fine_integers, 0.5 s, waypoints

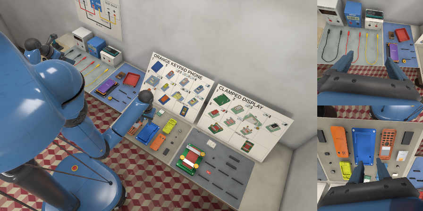R 436 -268 892, 4 -1 -100, -23 97 -2, 37. L 452 329 1029, 64 -7 -77, -11 -99 0, 94. Base. Camera -91 -599 1879, 54 27 -80, 54 -84 8
43562,-26792,89165,-3540,30801,-304,3729,45177,32856,102872,29112,-1580,10614,9400,0,0,0

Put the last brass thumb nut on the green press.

45590,-13383,88787,-15649,26751,-164,3729,45192,32881,102856,29104,-1583,10614,9400,1,7,1
